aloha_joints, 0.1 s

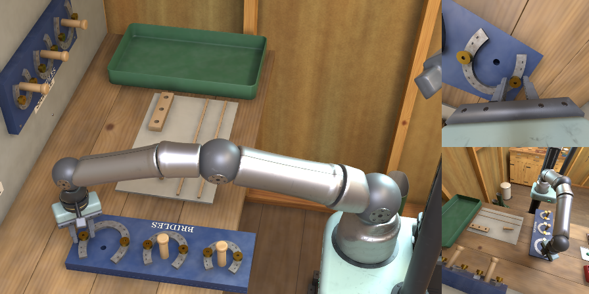R joints -13 65 -15 46 15 71 57, 744 93 53, 0 0 -100, 82 57 0, 33. Torso joints 522. Base. Camera 197 1073 1373, 14 -71 -69, -98 -19 0
[-0.231, 1.135, -0.268, 0.795, 0.259, 1.237, 0.988, 0.30, 0.522, 0.000, 0.000, 0.000]

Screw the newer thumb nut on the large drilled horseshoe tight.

[-0.200, 1.130, -0.183, 0.792, 0.177, 1.233, 0.549, 0.30, 0.522, 0.000, 0.000, 0.000]
